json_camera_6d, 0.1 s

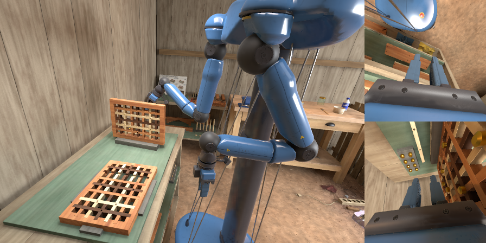R -246 -88 1235, -59 72 35, -13 35 -93, 24. L 83 279 724, -6 92 39, 11 39 -91, 24. Base. Camera 1472, 6 -92 -38
{"right": {"position": [-0.246, -0.088, 1.235], "rotation": [0.794, 0.598, 0.109, -0.132, 0.345, -0.929], "gripper": 0.024}, "left": {"position": [0.083, 0.279, 0.724], "rotation": [0.992, 0.012, 0.129, 0.114, 0.391, -0.913], "gripper": 0.024}, "base": [0.000, 0.000, 0.000]}

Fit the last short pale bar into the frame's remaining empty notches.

{"right": {"position": [-0.252, -0.042, 1.261], "rotation": [0.805, 0.584, 0.107, -0.133, 0.354, -0.926], "gripper": 0.024}, "left": {"position": [0.083, 0.279, 0.724], "rotation": [0.992, 0.012, 0.129, 0.114, 0.391, -0.913], "gripper": 0.024}, "base": [0.000, 0.000, 0.000]}
